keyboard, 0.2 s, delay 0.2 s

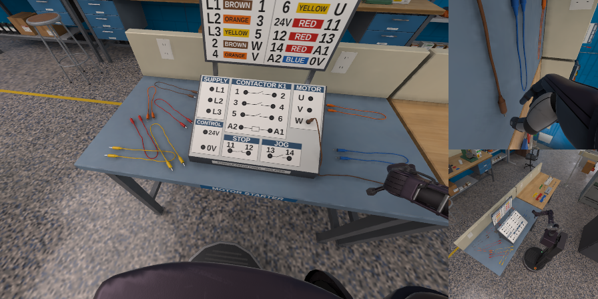R 619 542 245, 73 66 -19, 26 0 97, 15, tips 12 20 104, 13 58 105, 5 37 62, -8 34 55, -18 32 50. Base. Head 6 55. Camera 584, 0 82 58, 100 0 0

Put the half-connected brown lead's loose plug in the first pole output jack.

> d1 f13 s1 i2 j1 x4 thumb 0 3 0 index 0 -4 -1
